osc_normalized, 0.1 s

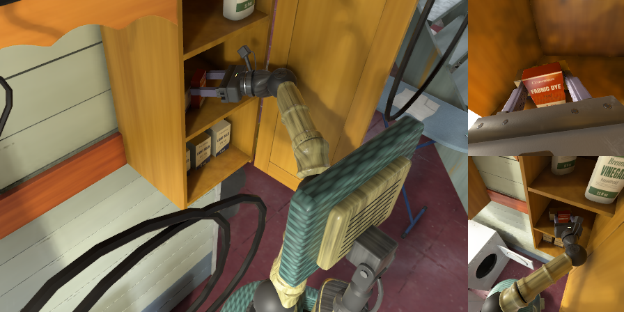R 393 -329 1723, 97 3 -22, 3 -100 0, 66. Camera 93 529 2366, 15 -69 -71, -96 -28 6

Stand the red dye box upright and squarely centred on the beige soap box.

[-0.001, -0.002, 0.000, 0.000, 0.000, 0.000, -0.12]
